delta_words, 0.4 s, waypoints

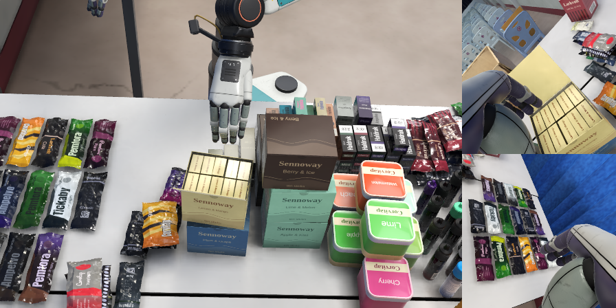R -233 778 1122, 0 100 0, -70 0 -71, 93, tips 15 -10 122, 21 103 119, 4 105 123, -13 105 119, -28 101 98. L 19 794 763, 4 100 -2, 16 1 99, 70, tips 15 -5 122, 22 -90 123, 4 -90 123, -12 -91 120, -28 -91 104. Camera 1103, 3 76 65, 100 -4 0

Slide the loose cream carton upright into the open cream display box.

R down 1 L right 3 up 15 away 15 tipaway 0t500499500i500500500m500500500r500500500l500500500
